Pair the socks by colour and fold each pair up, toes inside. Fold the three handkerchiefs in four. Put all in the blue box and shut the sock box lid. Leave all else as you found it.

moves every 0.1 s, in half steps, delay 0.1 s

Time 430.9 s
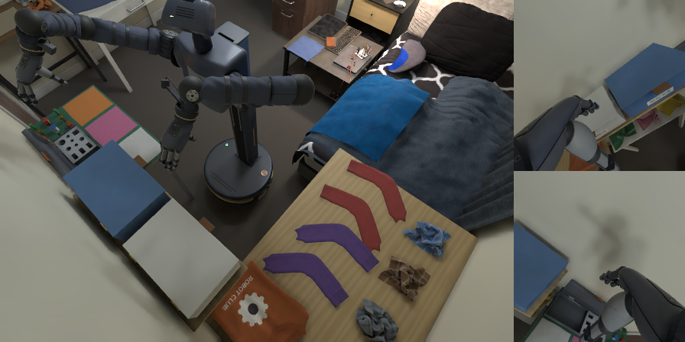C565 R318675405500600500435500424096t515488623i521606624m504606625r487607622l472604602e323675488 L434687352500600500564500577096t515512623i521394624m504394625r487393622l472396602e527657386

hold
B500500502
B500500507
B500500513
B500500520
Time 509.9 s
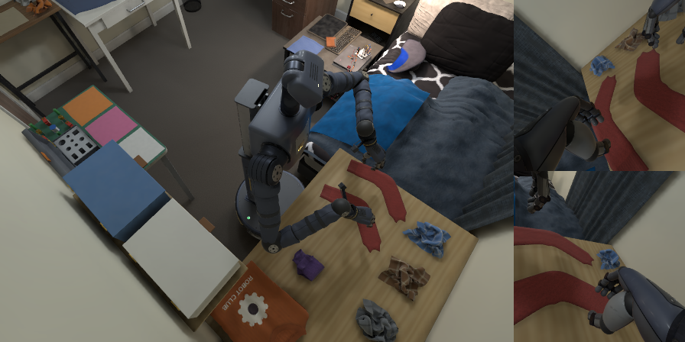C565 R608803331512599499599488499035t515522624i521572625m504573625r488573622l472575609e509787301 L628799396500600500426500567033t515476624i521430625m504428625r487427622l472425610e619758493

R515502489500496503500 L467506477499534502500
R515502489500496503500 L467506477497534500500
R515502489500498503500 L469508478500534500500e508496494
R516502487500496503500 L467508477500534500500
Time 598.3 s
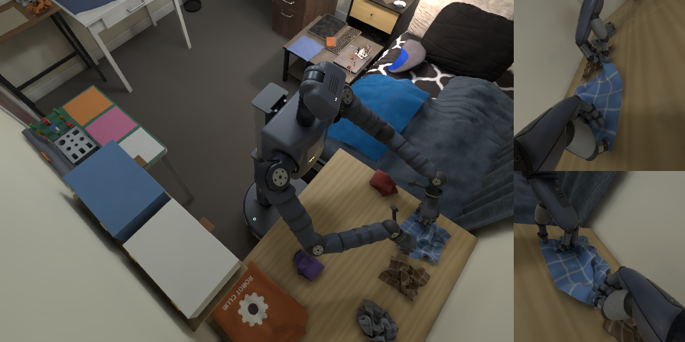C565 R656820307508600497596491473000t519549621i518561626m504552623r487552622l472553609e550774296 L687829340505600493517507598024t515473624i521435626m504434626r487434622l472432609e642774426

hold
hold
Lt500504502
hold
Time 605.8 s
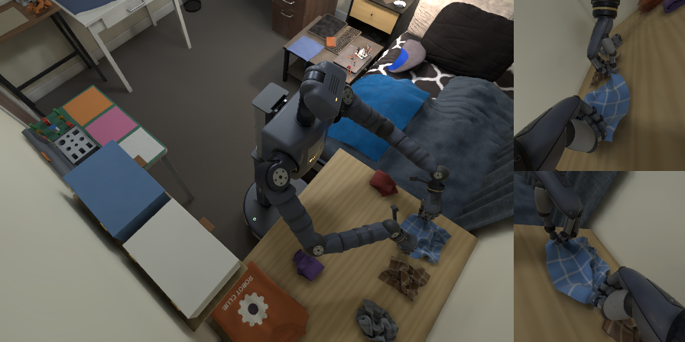C565 R656818307509600497596490475000t519549621i518561626m504552623r487552622l472553609e550773295 L686819340503599484515515598000t516458622i522444626m504445625r487450622l473448609e643773433

R503462500500492497500 L502460504500492503500
R503458503500492494500 L503454505500490503500
R503452503500490494500 L502450507499490504500
R503448503500488494500 L501444508497490503500
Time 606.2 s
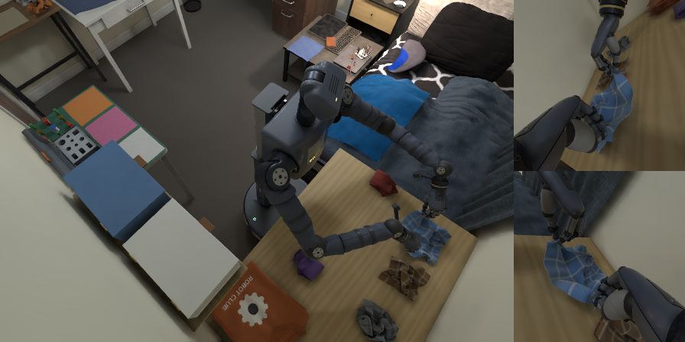C565 R657810307512599498597487480000t519549621i518561626m504552623r487552622l472553609e549771293 L687810341502599484509516598000t516458622i522444626m504445625r487450622l473448609e644772435

R502446504500488494500 L501444508497490503500
R502444504500488494500 L501442508499490504500
R502442504500490494500 L498440509499490504500
R498442509500490494500 L497440513497492500500
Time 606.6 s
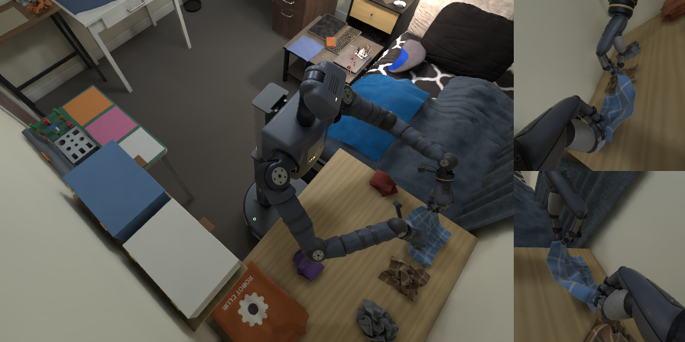C565 R658796308517598498598482490000t519549621i518561626m504551623r487552622l472553609e549766289 L687796343500598483500517598000t516458622i522444626m504445625r487450622l473448609e647768440

R495440512500490494500e500476482 L493440515496494499500
R490442515501492496500 L487442518496494502500
R487442518501492496500 L485442521496494502500
R483446520500492497500 L483444523496494499500
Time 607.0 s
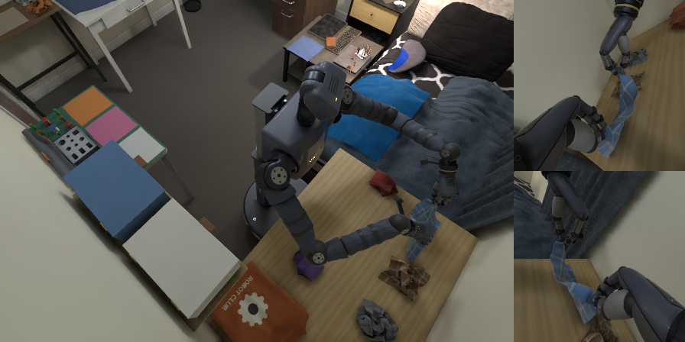C565 R656783311521598500598479496000t519549621i518561626m504551623r487552622l472553609e549762286 L685783347501598479495521598000t516458622i522444626m504445625r487450622l473448609e648765446

R482448521500492497500 L480448523496494499500
R480452523500492497500 L479452524497494500500
R480454523501492496500 L479456524497496500500e502482531
R482458521501492496500 L482460521497496500500
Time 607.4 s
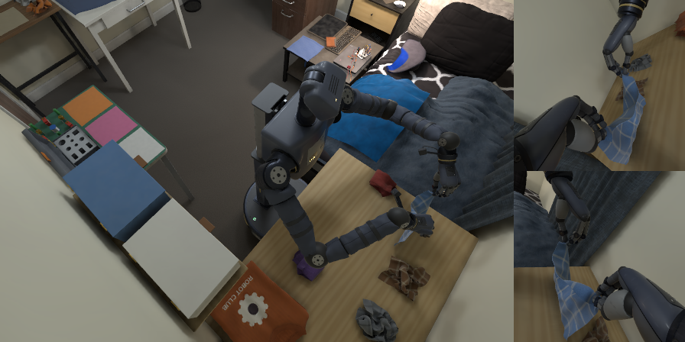C565 R652772316524597501597476502000t519549621i518561626m504551623r487552622l472553609e548759283 L680772352503597477491523597000t516458622i522444626m504445625r487450622l473448609e648762453

R482464518500494497500 L483464520496496502500
R484470515498496499500 L483472517
R488476514500496500500 L487478512499498502500
R492486509 L493486508
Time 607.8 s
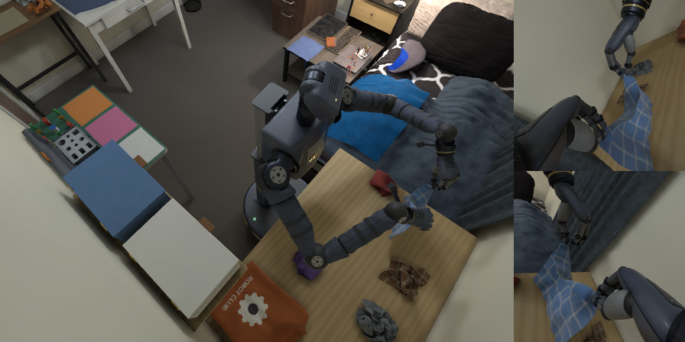C565 R649766320526597501596474506000t519549621i518561626m504551622r487552622l472553609e548757282 L677766356503597475489525596000t516458622i522444626m504445625r487450622l473448609e648760457

R497496503
hold
hold
hold
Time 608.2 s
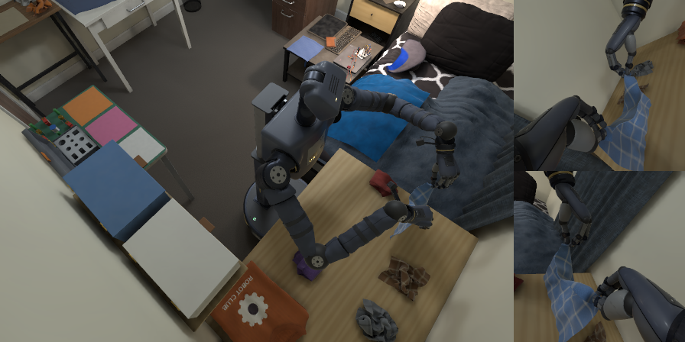C565 R648765320525597502597475506000t519549621i518561626m504551622r487552622l472553609e548757282 L677765356503597475488525596000t516458622i522444626m504445625r487450622l473448609e648760458

hold
hold
hold
hold
